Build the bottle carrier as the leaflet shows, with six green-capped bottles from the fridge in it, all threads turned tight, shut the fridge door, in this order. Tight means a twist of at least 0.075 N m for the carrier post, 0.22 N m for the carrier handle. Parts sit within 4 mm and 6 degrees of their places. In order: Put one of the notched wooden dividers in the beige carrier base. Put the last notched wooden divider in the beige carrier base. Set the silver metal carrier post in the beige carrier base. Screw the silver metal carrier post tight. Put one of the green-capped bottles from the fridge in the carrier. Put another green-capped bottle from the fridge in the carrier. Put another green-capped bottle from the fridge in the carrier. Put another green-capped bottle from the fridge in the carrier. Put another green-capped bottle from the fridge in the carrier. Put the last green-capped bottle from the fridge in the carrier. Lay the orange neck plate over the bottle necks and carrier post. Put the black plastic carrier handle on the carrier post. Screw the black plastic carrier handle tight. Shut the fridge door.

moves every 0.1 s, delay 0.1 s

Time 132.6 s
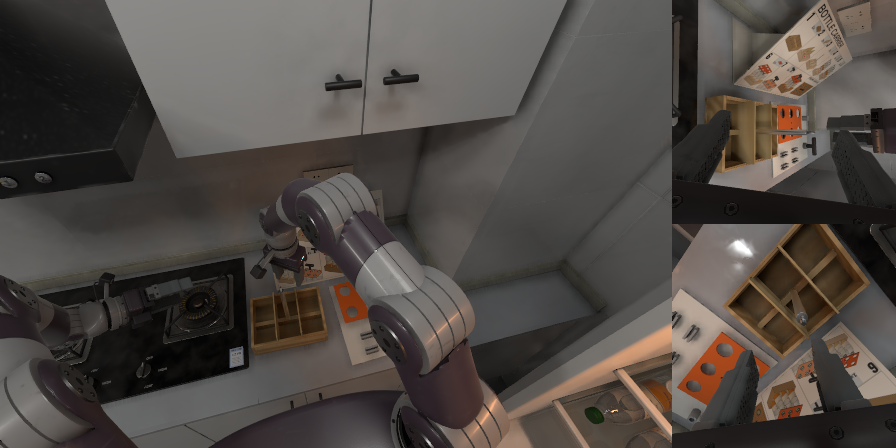C546 R468676366500600500404500530050e498572323 L402669353567543561557418494094e391586293 E484547

R533497511500460500500
R529497510500465499500
R524498509500469499500
R520498507500474499500
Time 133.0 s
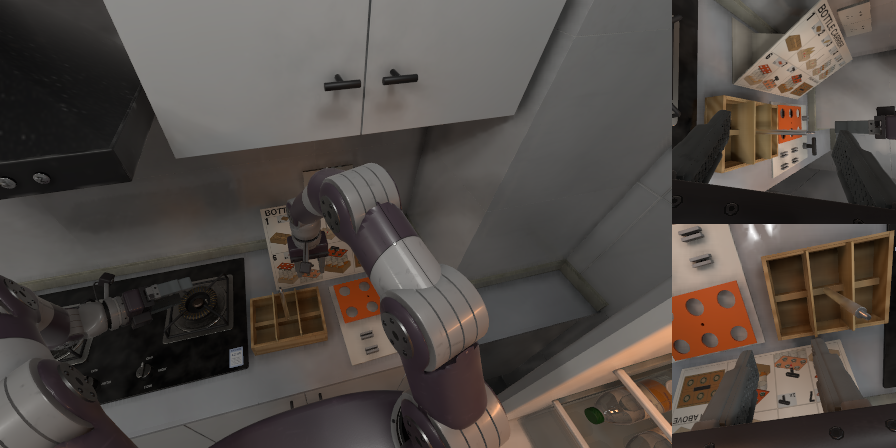C546 R481675371500600500404500473050e505570326 L402669353567543561558418494094e391586293 E484547

R518498506500479499500
R514498504500484500500
R510498503500489500500
R507498501501493500500
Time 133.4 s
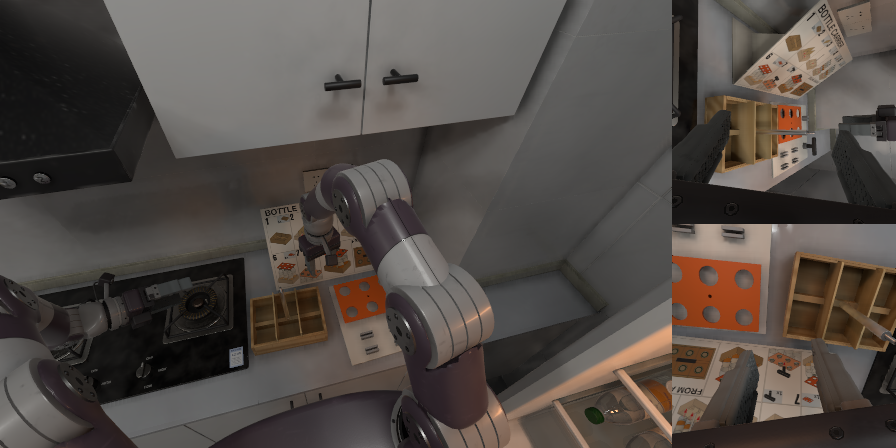C546 R488674374500600500416500446050e509569327 L402669353567543561558418494094e391586293 E484547

R504499500
hold
hold
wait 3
R501499500
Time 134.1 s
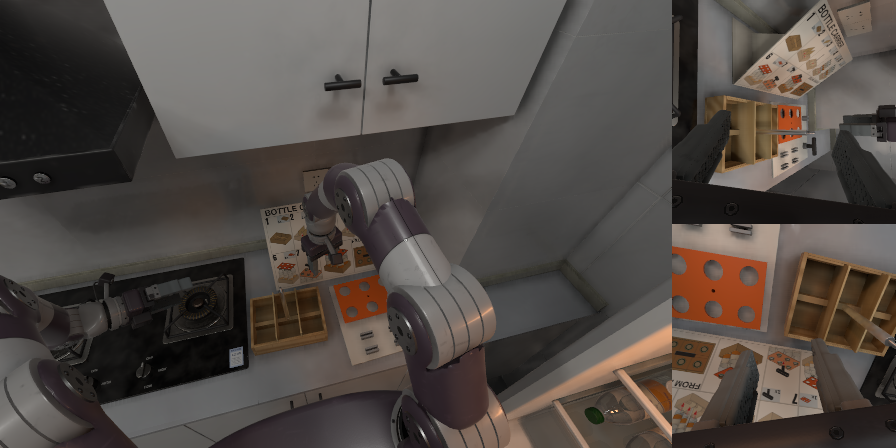C546 R489674374500600501418500443050e510569327 L402669353567543561558418494094e391586293 E484547

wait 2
R501500499
hold
B500503499
R501499499 B498512495
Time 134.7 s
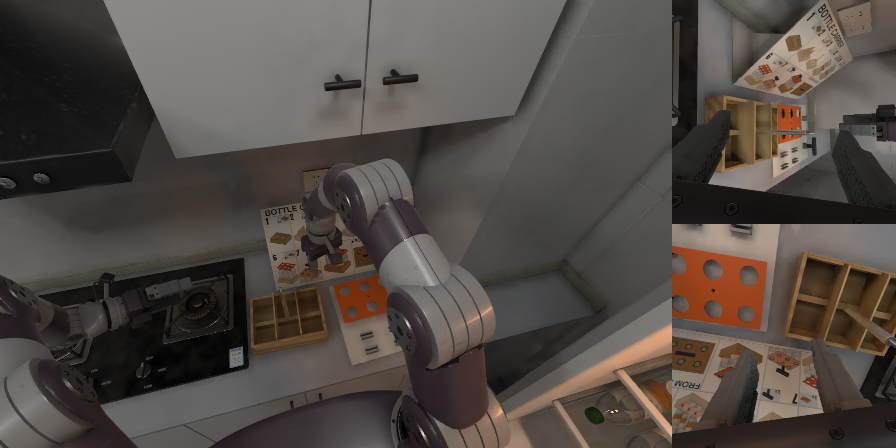C546 R489674374500600501418500443050e510569327 L402669353566543561558418494094e391586293 E484547

B496524490
R497498497500500499500 B495536485
B494546481
B493554477
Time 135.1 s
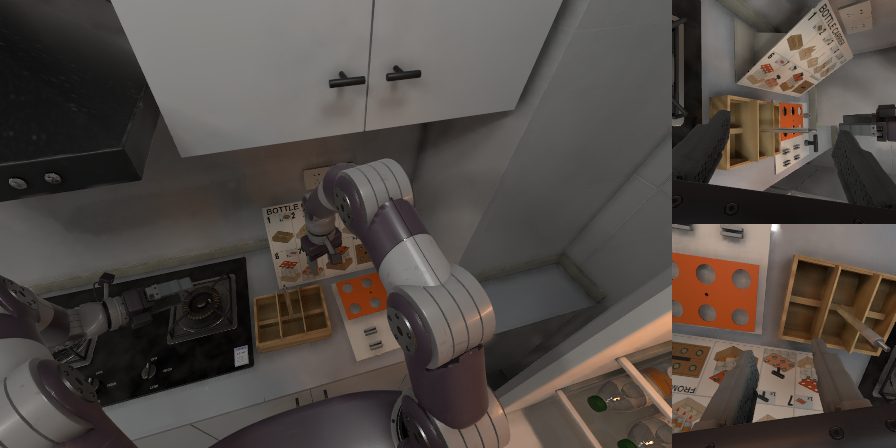C547 R488674374500600500418500443050e507569326 L401669353566543561558419494094e389586292 E484547

B493559475
B493561475
B493559475
B493555477
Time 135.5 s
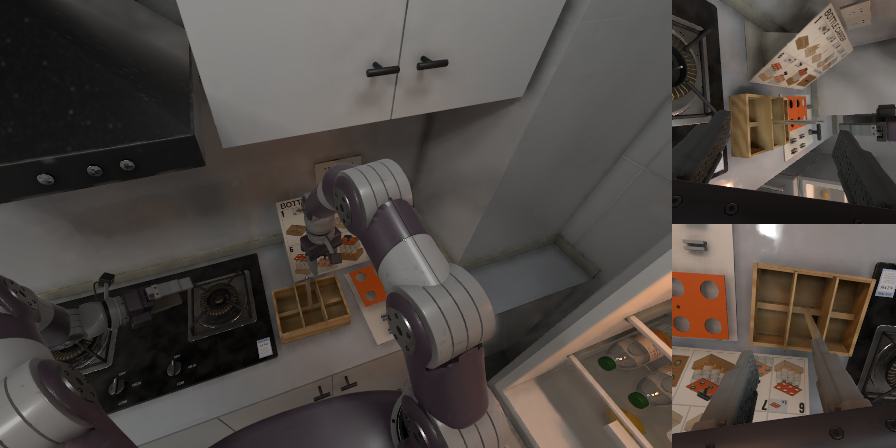C546 R489674375501600500418501443050e510569328 L402669353566543561558418494094e391586293 E484547

B494549479
B495541483
B496530488
B497517493
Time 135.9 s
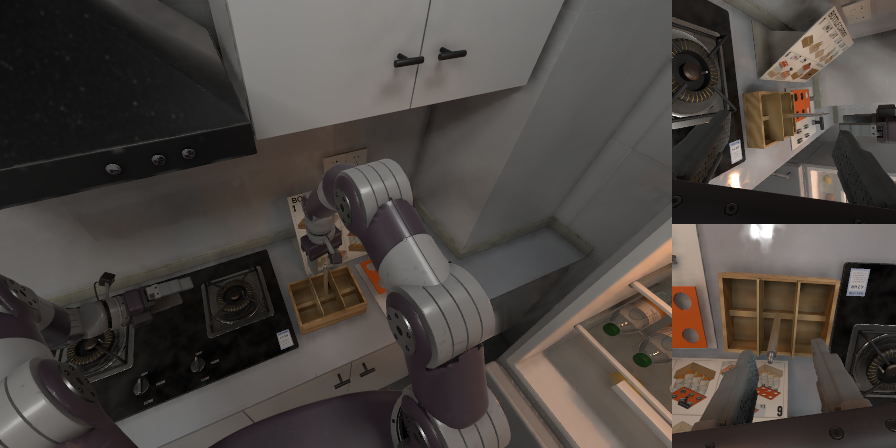C546 R489674375501600501418501443050e511569328 L403669354567542561557418494094e392586294 E484547

B497505494
B488497484
B476493470
B469493462
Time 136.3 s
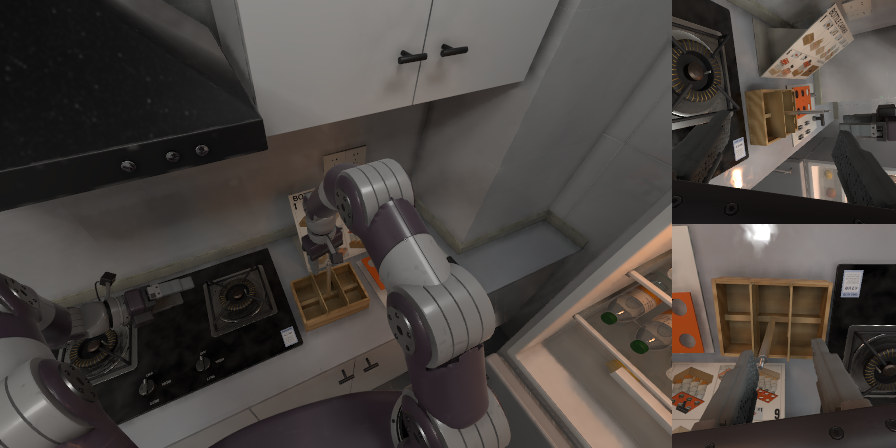C547 R490675374501600500418501443050e512569326 L404670353567543561557418495094e393586292 E484547

B473494467
B486497483
hold
hold
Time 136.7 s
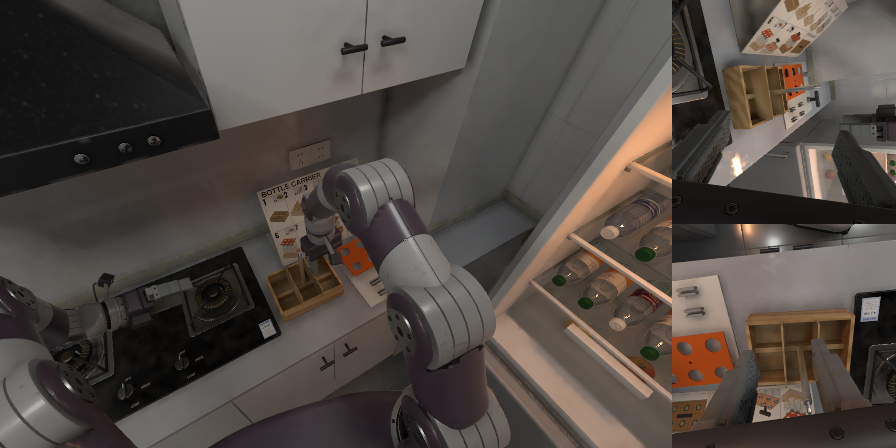C546 R487673376500600501418501443050e507569331 L401667354566542562558419494094e388586296 E484547

hold
hold
hold
hold
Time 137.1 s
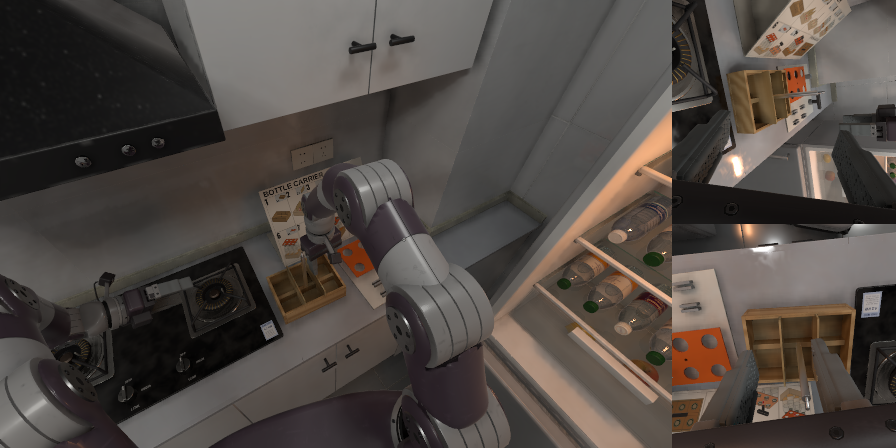C547 R489675374501600500418501443050e511569326 L403670353567543561557418495094e392586291 E484547

hold
hold
hold
E499500
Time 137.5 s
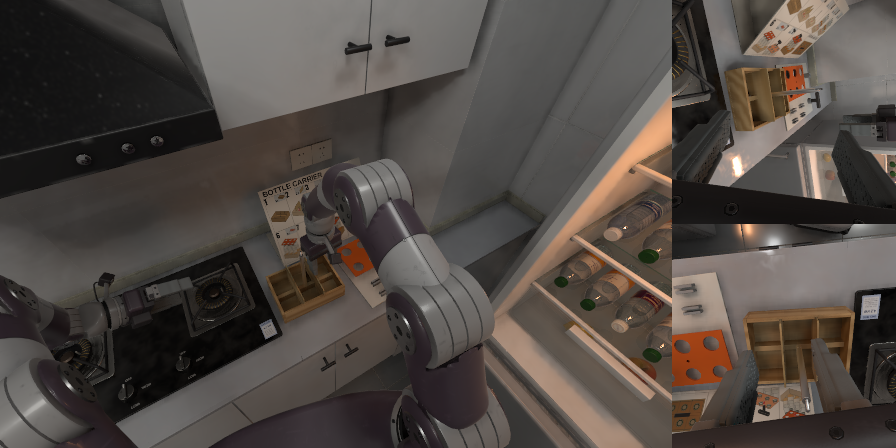C546 R488674375501600501418501443050e509569328 L402669354566543561558418494094e391586294 E484547

E484499
E458499
E433498
E423498
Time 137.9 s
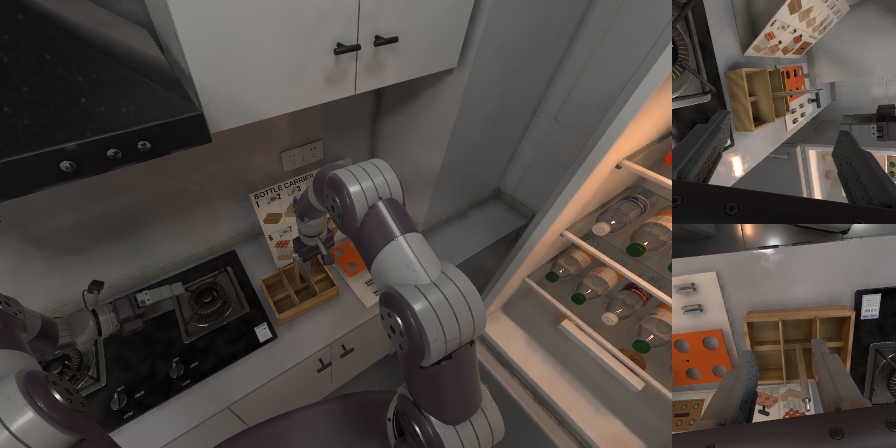C546 R480674374501600501422501438050e504569328 L395669347563543565558418498094e387586287 E481547

E437498
hold
hold
hold
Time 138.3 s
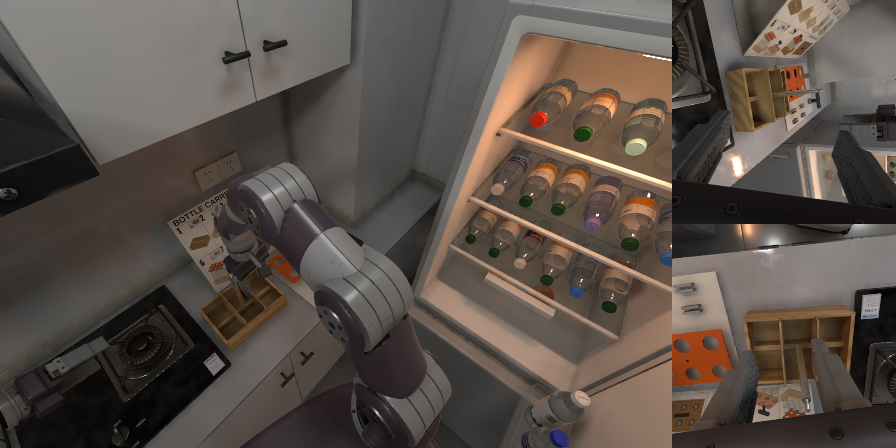C546 R442675364501600501442501419050e478569326 L367669315542543580556418514094e377586254 E465546

hold
hold
hold
hold
R513497502501504501500e505491502 L506499507500497500500
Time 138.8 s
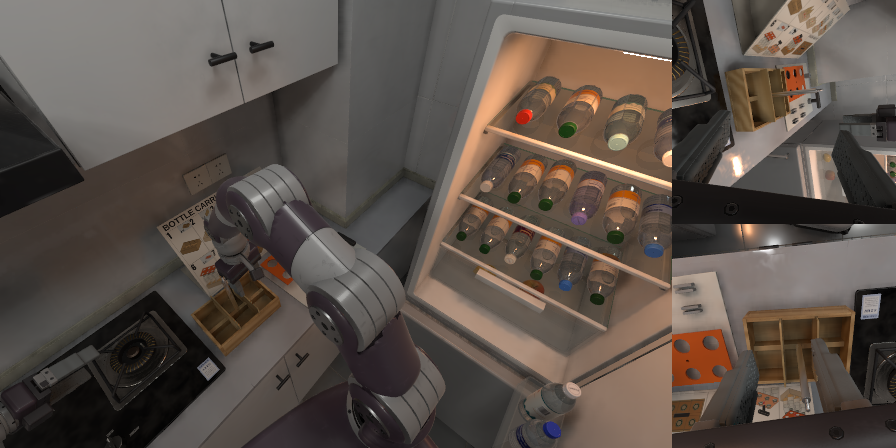C546 R440675363500600501443501418050e476569326 L366669312541543581556418515094e377586252 E464546

R525496504503509503500 L510499515500494500500
R536495506504513505500 L512499518500493501500
R544494508504516505500 L512499518500493501500
R547492509505517505500 L511498518500493500500
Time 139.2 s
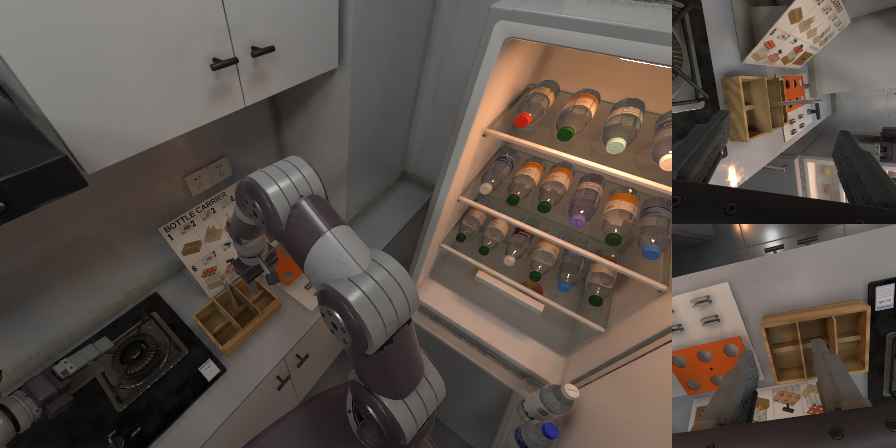C546 R451675365496600505432501427050e482566326 L369671319534543584555419519094e379586255 E464546

R548492508506517505500 L510499518500493500500
R548492508506517504500 L510500518500493500500
R548492508506518504500 L510500517500493500500
R549492508507518504500 L510499517500493500500
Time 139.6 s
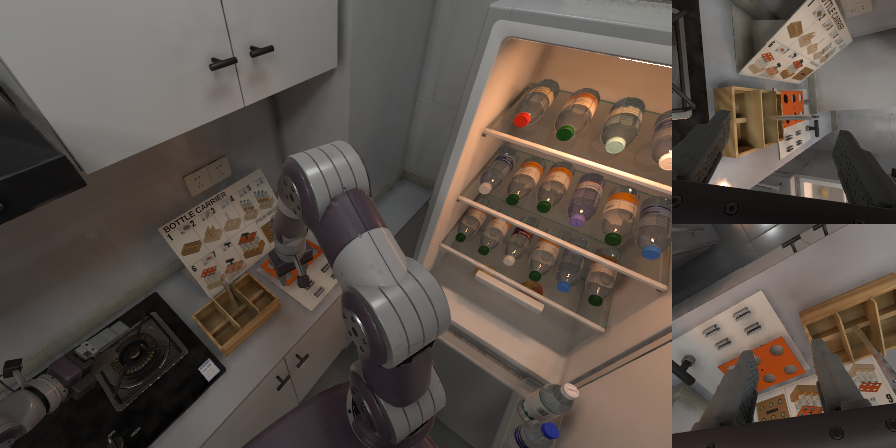C546 R471672368491598516415501447050e494559324 L373672327525543587552418525094e383584261 E464546

R550492508508517503500 L509499515500494500500
R550491508508517503500 L506499508
R550491508509517503500
R551490509510516502500
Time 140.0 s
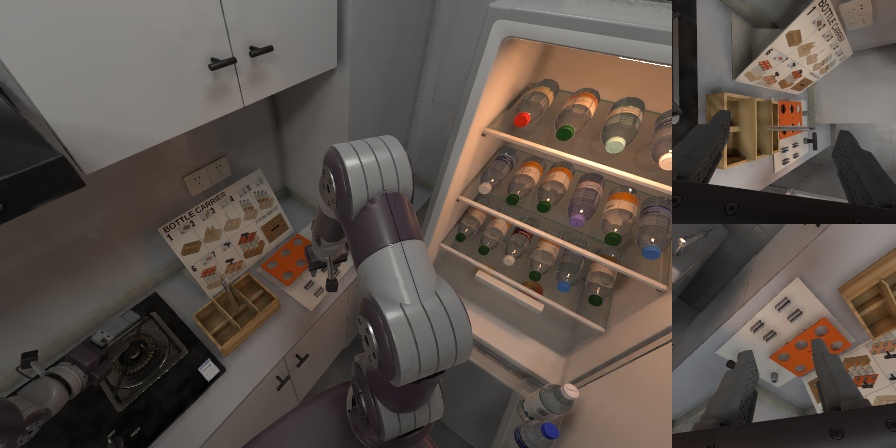C546 R492668372491595529404500471050e506554320 L376671332520543588550418528094e386584265 E464546

R552490508510516501500
R554490509510516501500
R556490509511516500500
R557489509512516499500
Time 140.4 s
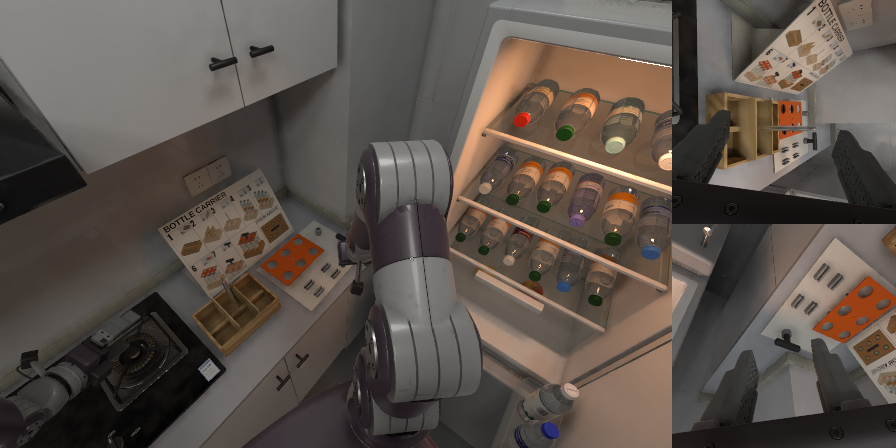C546 R513665376497589545400500494050e515552316 L376672332520543588550418528094e387584265 E464546

R557488508512516499500
R556488507513515498500e518499499
R555487508514514497500
R555487509514514496500
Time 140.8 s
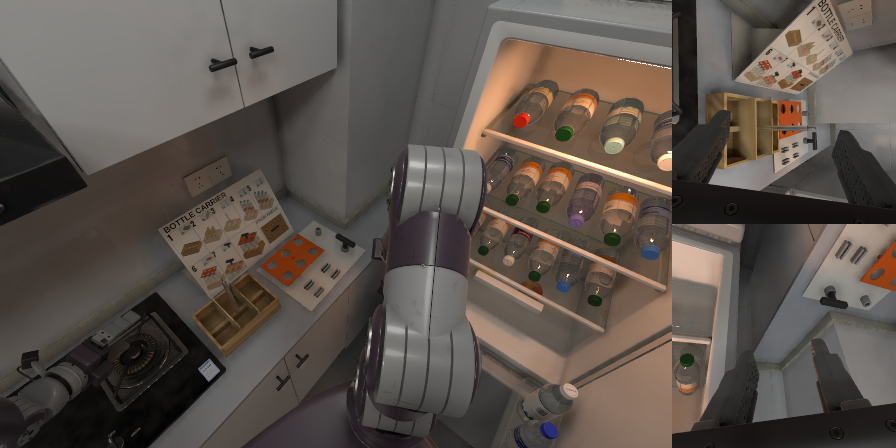C546 R536661379510580560401500517050e523553313 L376672332520543588550418528094e386584265 E464546

R555487509514514496500
R556485509515513495500
R555485509515512494500
R554485511515511494500
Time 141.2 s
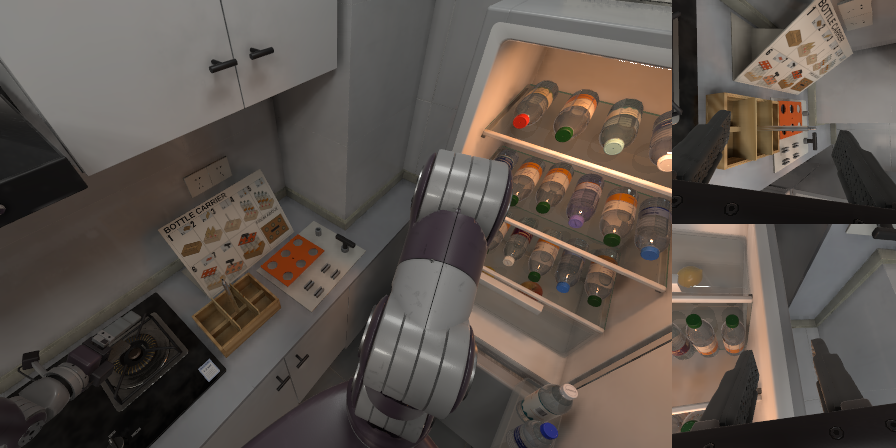C546 R559655383527565571406500535050e530555313 L376672332520543588550418528094e386584265 E464546

R554484512515511493500
R553483514515511492500
R551482515516510491500
R549483517516509491500
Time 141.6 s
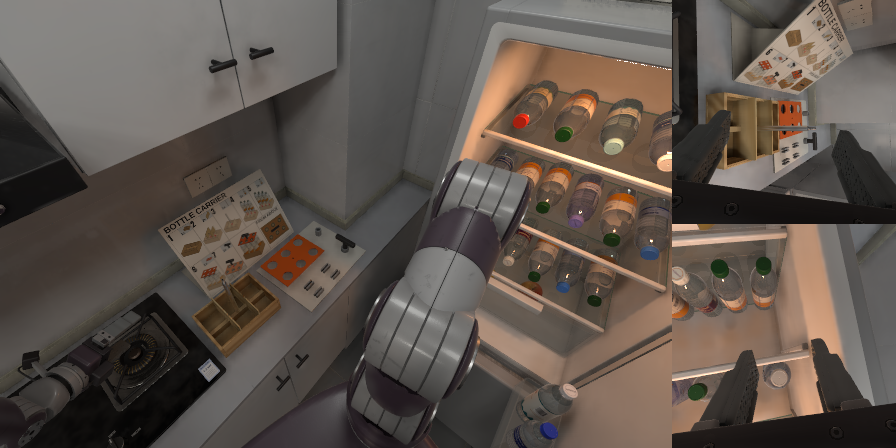C546 R582649388544544578413500549050e538560316 L376672332520543588550418528094e386584265 E464546

R548483518515508490500
R544483518514508490500
R539484516514507491500
R531487513511505493500
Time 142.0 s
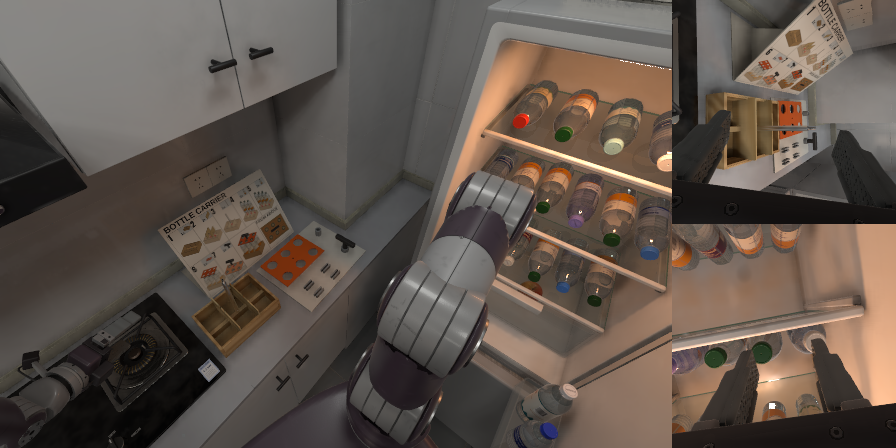C546 R601642396558520579419500559050e546569322 L376672332520543588550418528094e386584265 E464546

R521491509508504494500
R511494504
hold
hold
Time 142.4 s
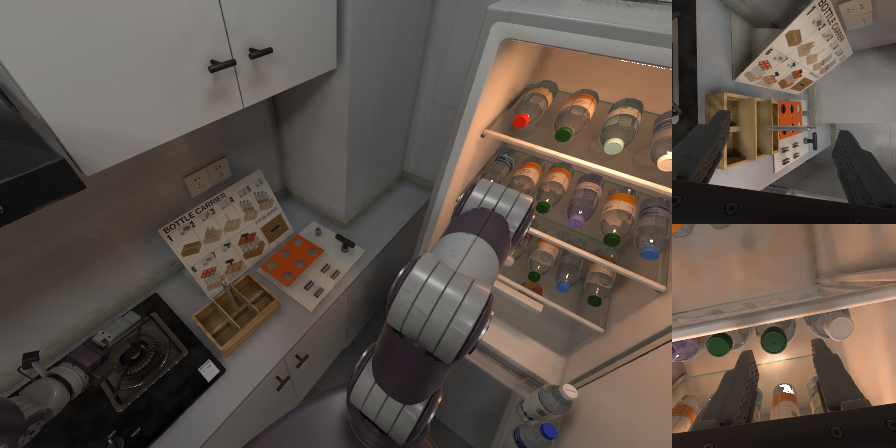C546 R609639399562509578422500563050e550575325 L376672332520543588550418528094e386584265 E464546

R499499499
hold
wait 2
R499499498 L499499498
hold
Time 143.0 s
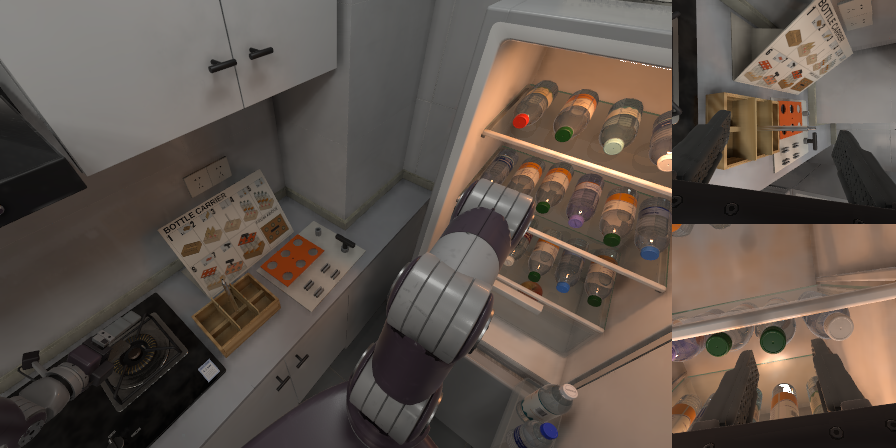C546 R609639399562509578422500563050e550575326 L376672332520543588550418528094e386584265 E464546

hold
hold
R510499504
R520500509501501500500
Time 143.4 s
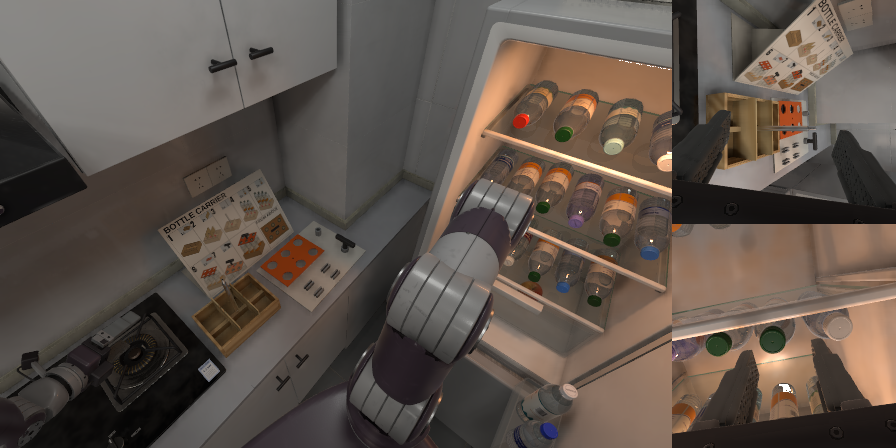C546 R609639399562509578422500563050e550575326 L375672332520543588550418528094e386584265 E464546

R523501513
R521501516
R517501516
R513500514
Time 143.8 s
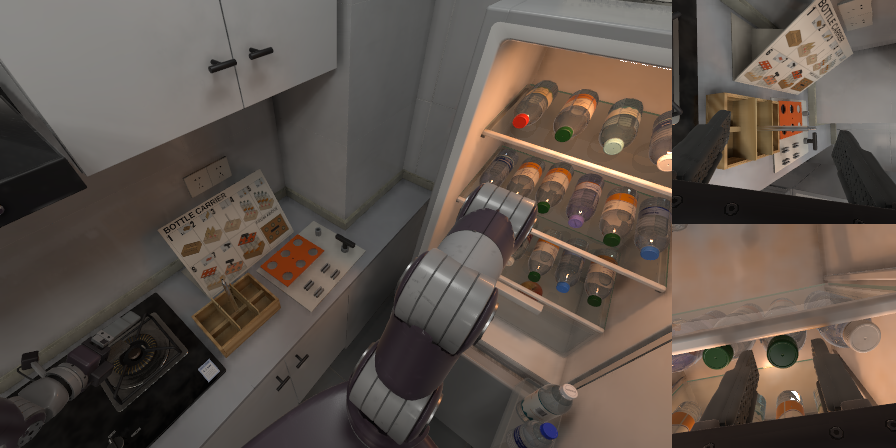C546 R618640405563508577422500563050e554579329 L375672332520543588550418528094e386584265 E464546

R507499507
R502499501
hold
R500498498500500500460
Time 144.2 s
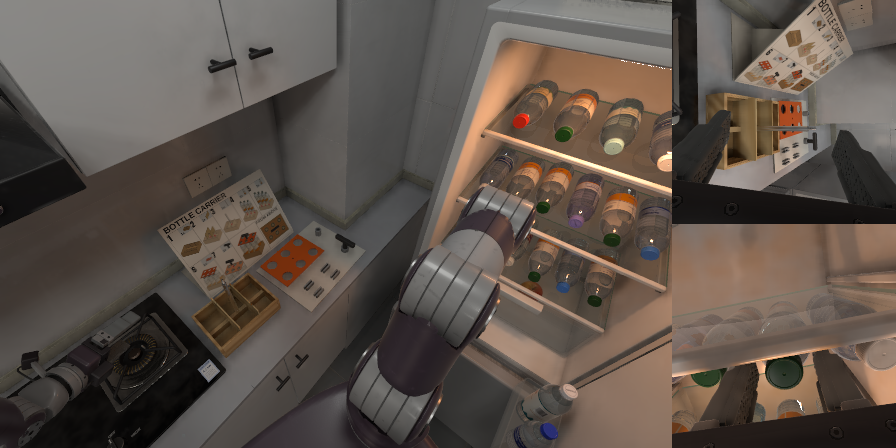C546 R621641409563509577422500563050e556582331 L375672332520543588550418528094e386584265 E464546

R500499498500500500460
R500499498500500500460
R500499498500500500490
R499499498500500500490
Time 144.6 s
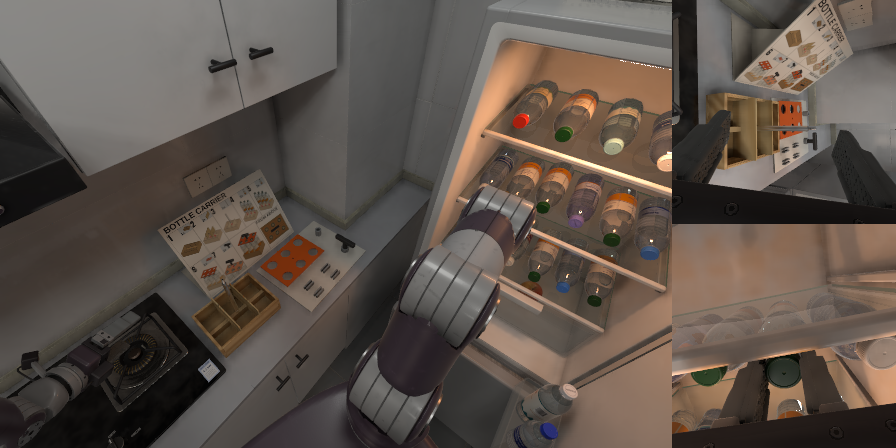C546 R622641409563509577423500563031e556582331 L375672332520543588550418528094e386584265 E464546

R499499498500500500490
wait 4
R496488494
R492477489499500500500
R488465484
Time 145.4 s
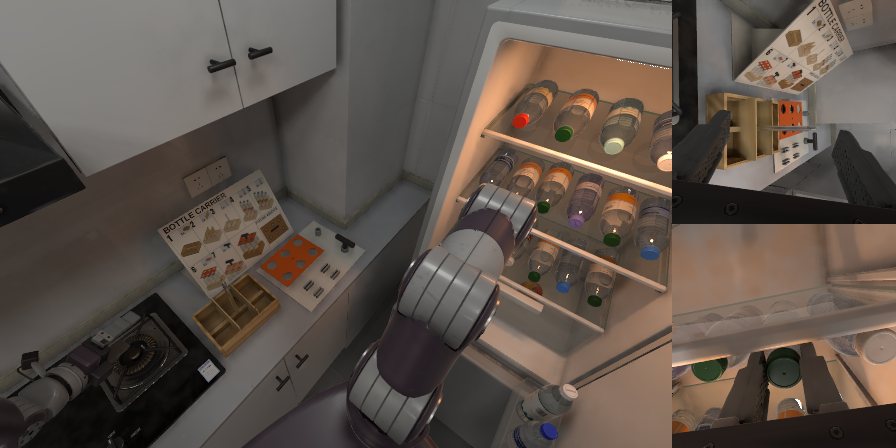C546 R620639408563510577423500563031e555580329 L375672332520543588550418528094e385584264 E464546

R486460482500500500500 L499499497501499500500
R486458481
R487458482501500500500 L500499498500500500500
R488458483
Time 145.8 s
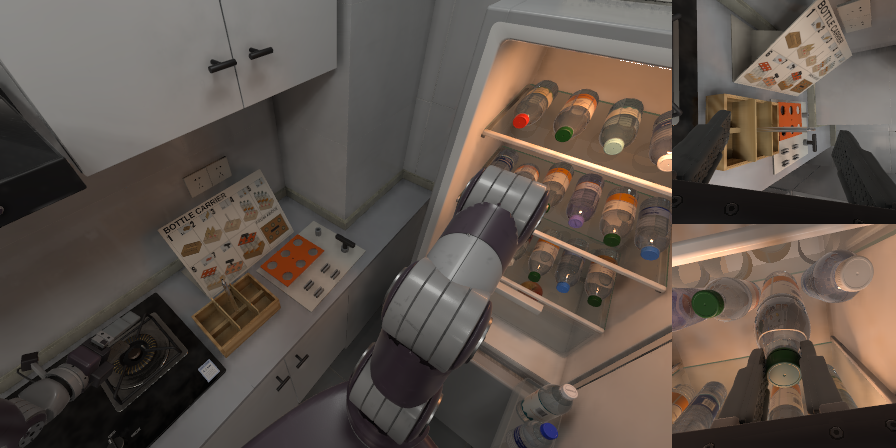C546 R614624401563512577423500563031e549567322 L375672332519542589550418528094e386584265 E464546

R488458483500500499500
R487458482500500499500
R486457481501500500500
R485458480501500500500
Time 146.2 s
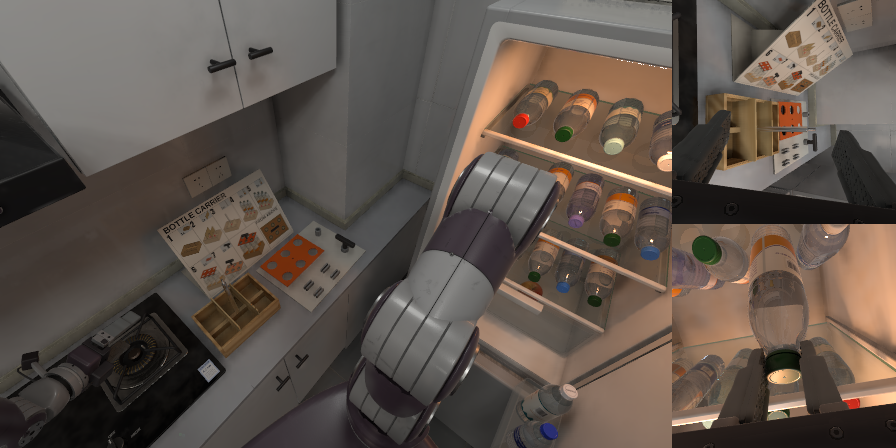C546 R609608394563515577423500563031e540555311 L375672332519543588550418529094e386584265 E464546

R485458479501500499500
R483465476500501499500
R481470474500501500500
R483476477501500500500
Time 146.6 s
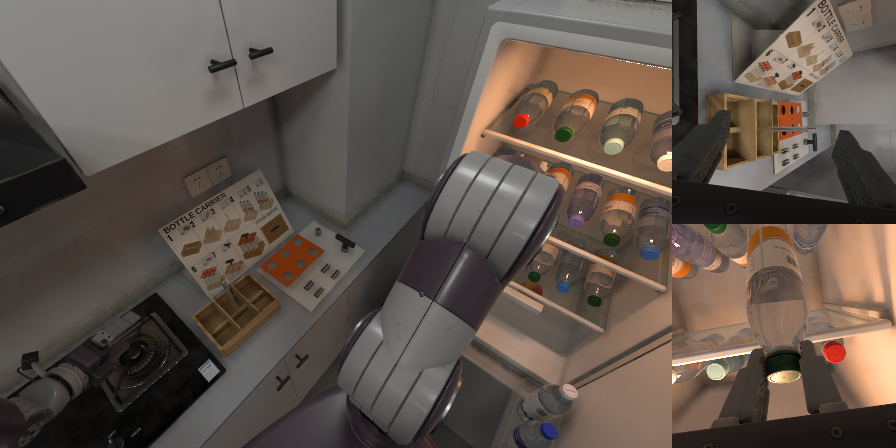C546 R601595385563519575423501564031e529546298 L375672332519543588550418529094e386584265 E464546

R488482482501500499500
R495488490
R499493497
hold
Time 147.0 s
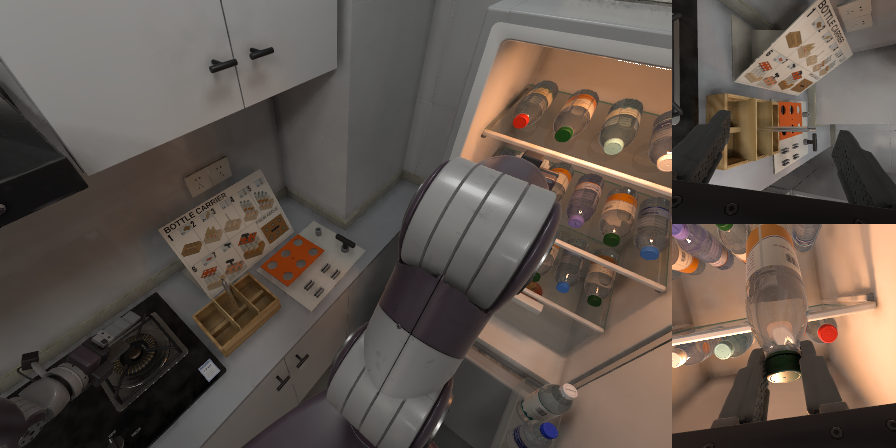C546 R597589380563520575423500564031e522542290 L376672332519543589550418528094e386584265 E464546

hold
hold
R500496498503500498500
R494501496501499500500
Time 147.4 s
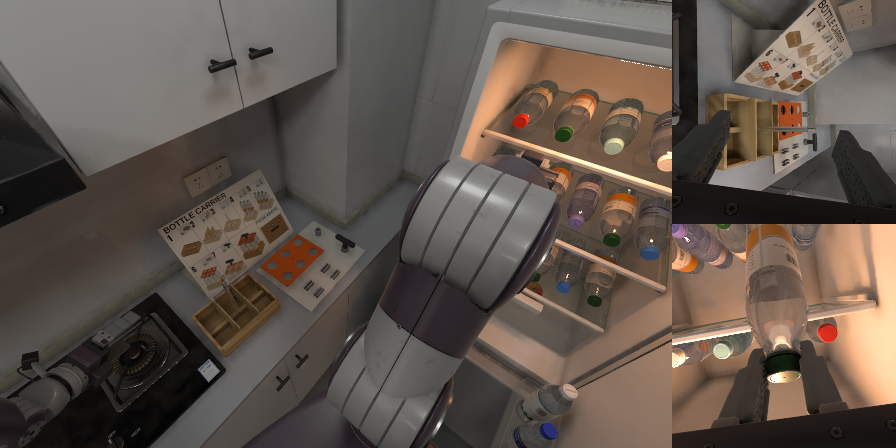C546 R597589380563520575423500564031e522542290 L375672332519543588550418529094e386584265 E464546

R484510494497498503500
R473519492493497505500
R463527490490495507500
R456532490489494508500
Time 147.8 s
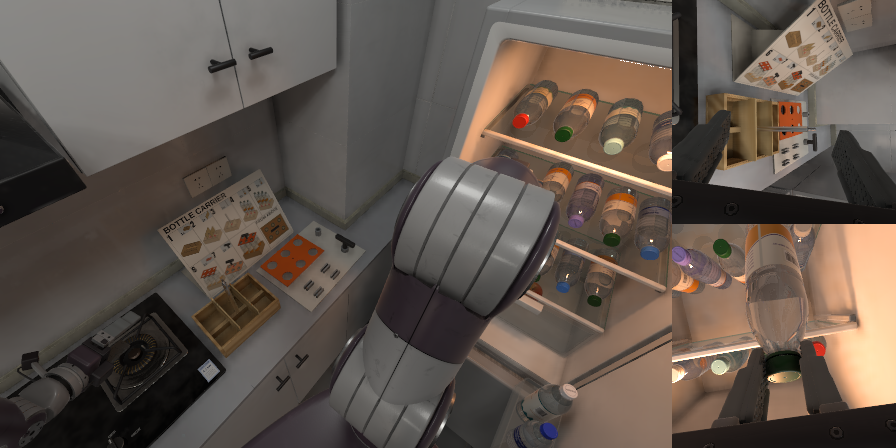C546 R588596378558530575421500561031e520541288 L375672332519543588550418529094e386584265 E464546

R454534490488493508500
R454536492488492507500
R453535494489490506500
R452533497490489505500
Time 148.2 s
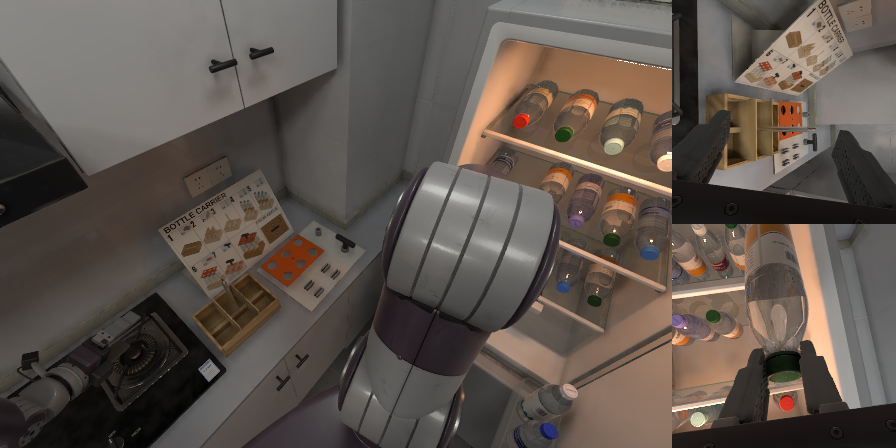C546 R569612375545551573415500552031e517539284 L376672332519543588550418529094e386584265 E464546

R450531500491488504500
R448528503493488502500
R447525505494487502500
R446522507495486501500
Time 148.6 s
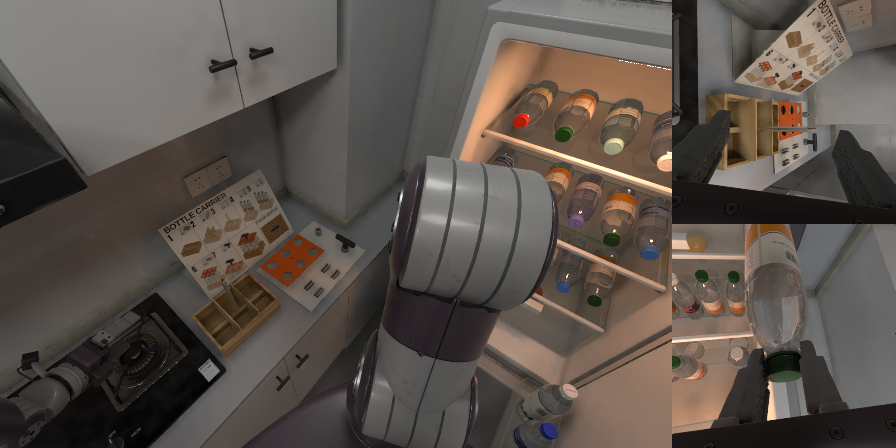C546 R547625376529563572407501537031e518539286 L376672332519543588550418529094e386584265 E464546

R445519508496485501500
R445517508497485500500
R445514508498485500500
R444513508498485499500
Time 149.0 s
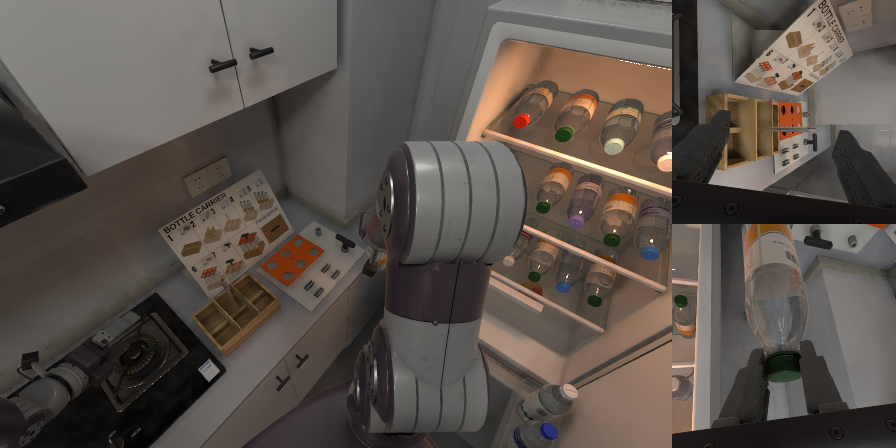C546 R523634381513567573401501516031e517540294 L376672332519543588550418529094e386584265 E464546

R444511509499485499500
R443510509500486499500
R443509508501486500500
R443509508501486500500
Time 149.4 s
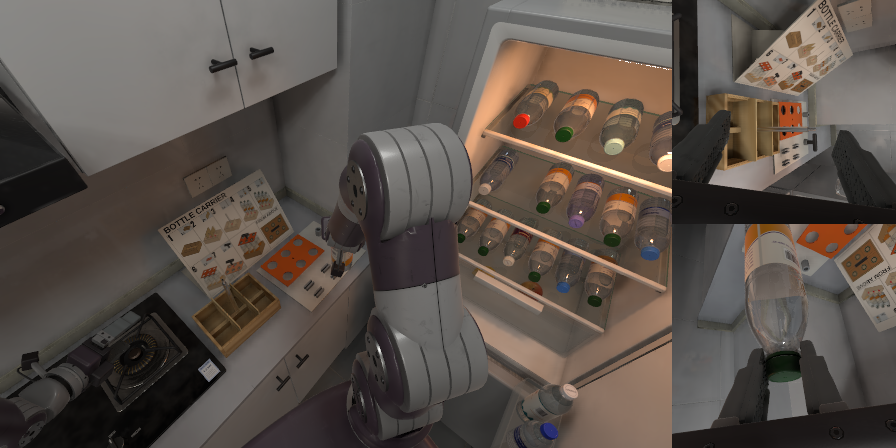C546 R499640385498568573400502496031e512542304 L376672332519543588550418529094e386584265 E464546

R444508507502486500500
R444507506502486500500
R443507506502487500500
R443507505502487500500
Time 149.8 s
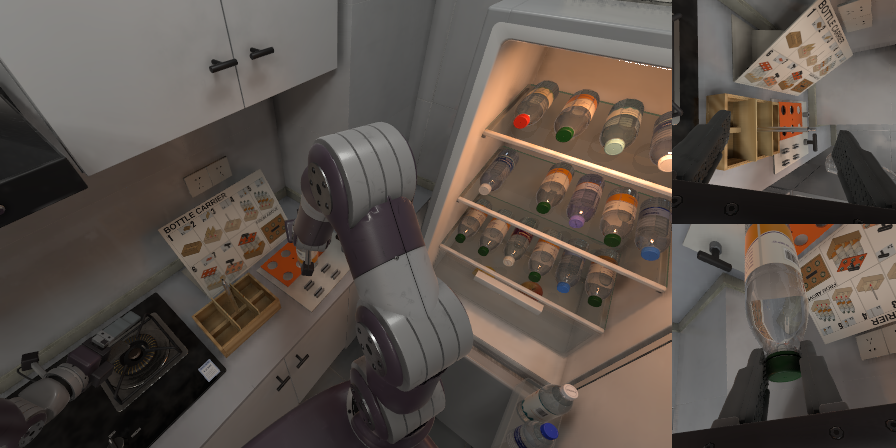C546 R474645389483567572403502476031e503547312 L376672332519543588550418529094e387584265 E464546

R443507504502487500500
R443506503502487500500
R443506501503487500500 L501499499
R443507498502487500500
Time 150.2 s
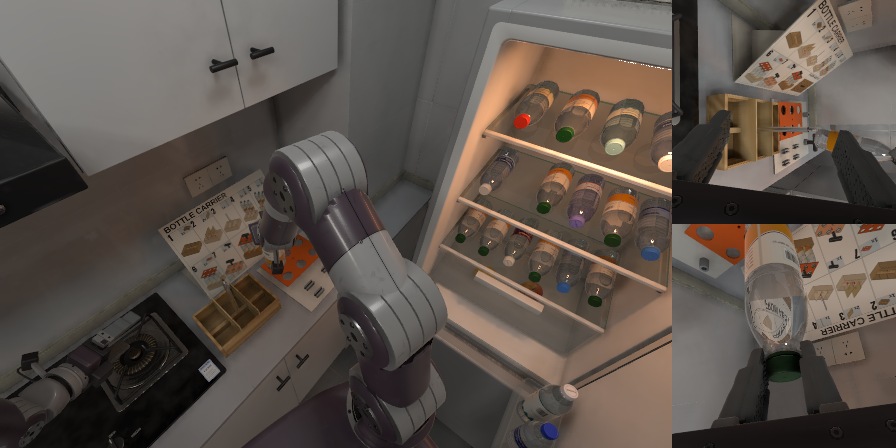C546 R449649392470565569409502459031e493553318 L376672332519543588550418529094e387584265 E464546

R444507496502487500500
R444508493501487500500
R445510488500487499500
R447511482499486498500
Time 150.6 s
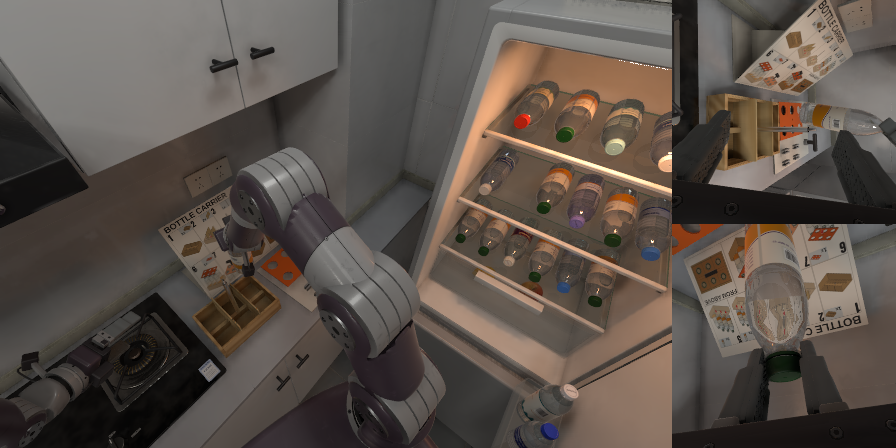C546 R425654391458565563418502442031e482560322 L376672332519543588550418529094e387584265 E464546

R450512476498485497500
R456513471496485495500
R462513468495486494500
R471512470496488495500
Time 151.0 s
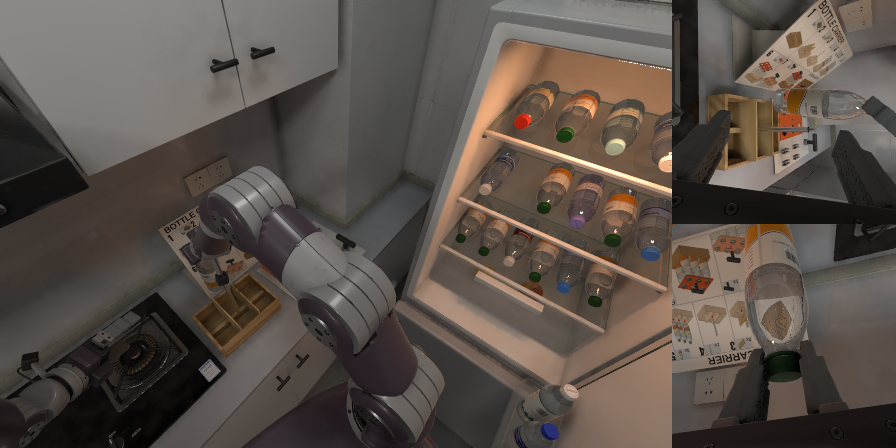C546 R404660380450572549433503426031e472567322 L376672332519543589550418529094e387584265 E464546

R480508476497490496500
R489504484498493497500
R496500493e496501500
R500498498e497501502
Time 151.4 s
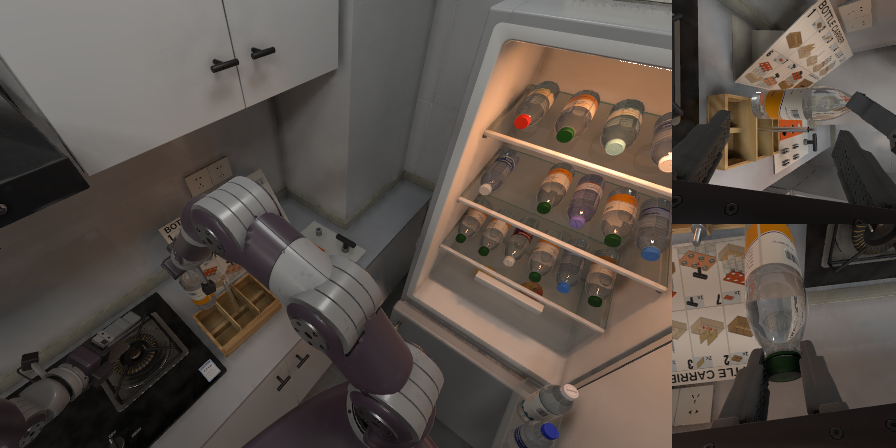C546 R396665372449577538442503418031e466570321 L376673332519542589550418528094e387584265 E464546

hold
hold
R502497499500500501500
R502498498
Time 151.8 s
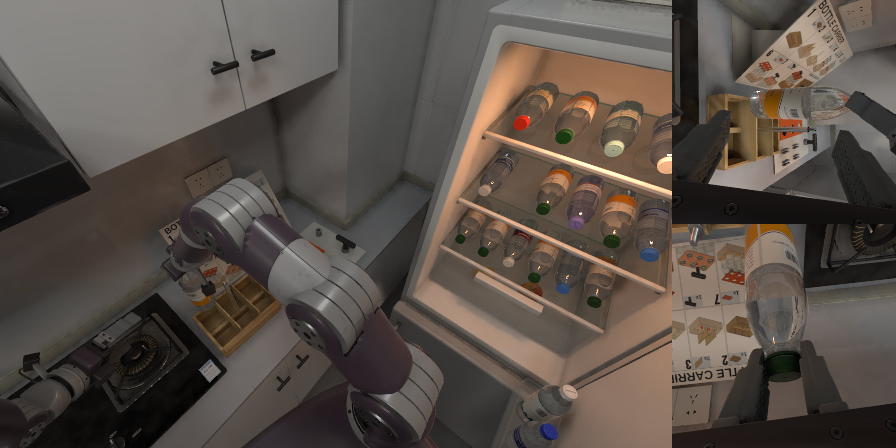C546 R395666372449577539442503418031e466571321 L376673332519542589550418528094e387585265 E464546

R503503494497500500500
R505510491495500498500
R504518493496500499500
R502525497
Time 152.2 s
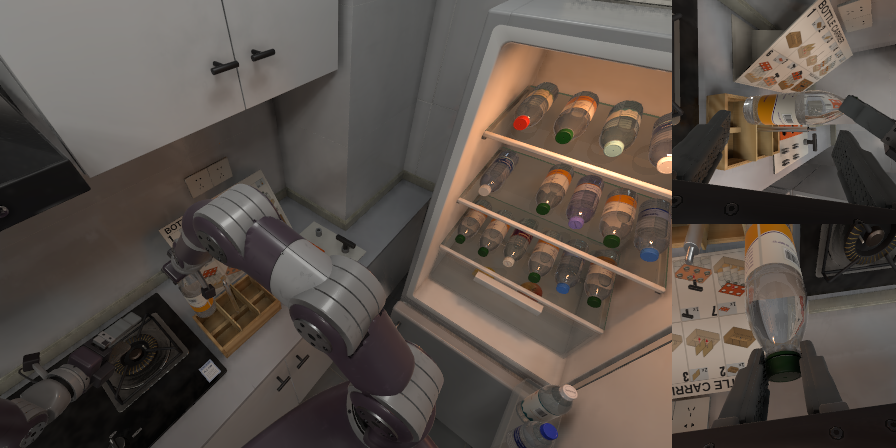C546 R396669370450579535442499418031e466573320 L376673332519542589550418528094e387585265 E464546

R502527499
R503527499
R503526499
R502524498
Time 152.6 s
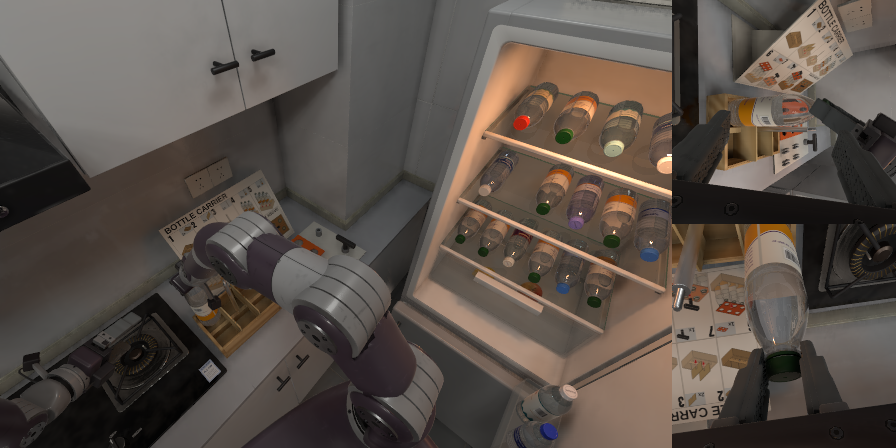C546 R396682369450579534442499418031e466585320 L376673332519542589550418528094e387585265 E464546

R502518499
R502512499
R502505499
hold
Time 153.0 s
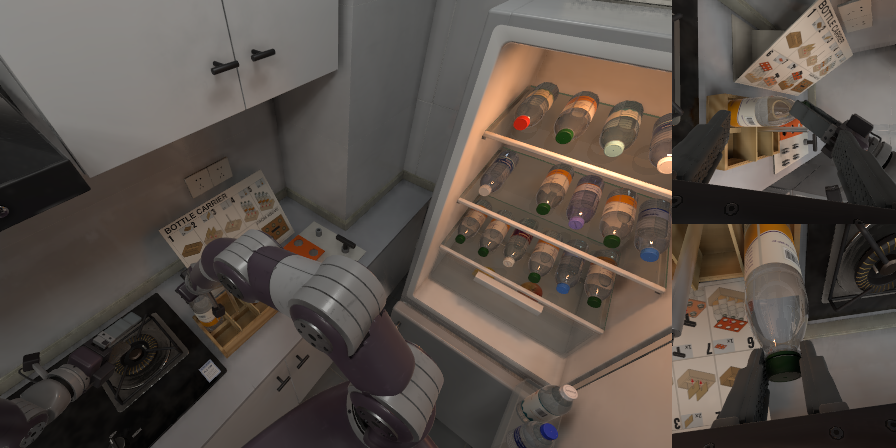C546 R396690369450579534442499418031e466595320 L376673332519542589550418528094e387585265 E464546

R502499499
hold
R502500500499500500521
hold
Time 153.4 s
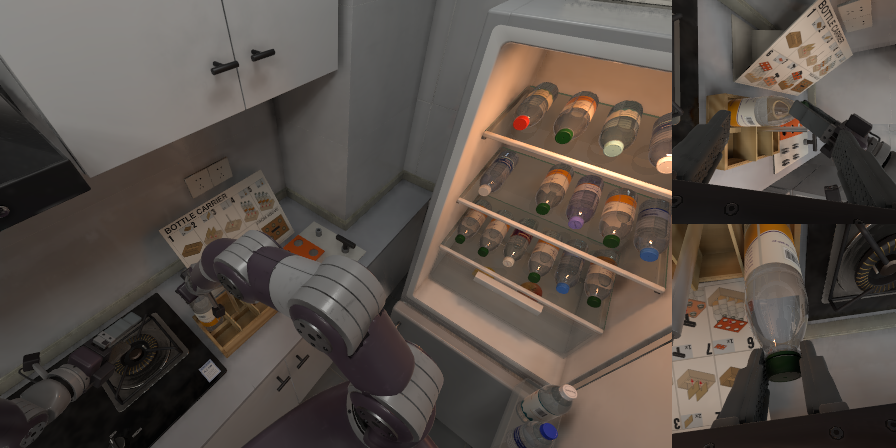C546 R396690369450579534442499418032e466595320 L376673332519542589550418528094e387585265 E464546

hold
hold
R502497499
R504487498
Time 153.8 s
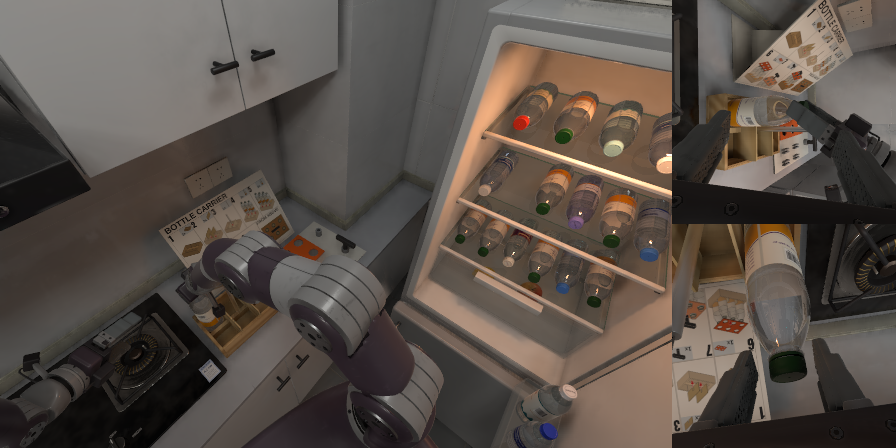C546 R396690369450580534442498418052e466596320 L376673332519542589550418528094e387585265 E464546

R508475496
R518469497501502500500
R530470500502505501500
R543479506503509502500
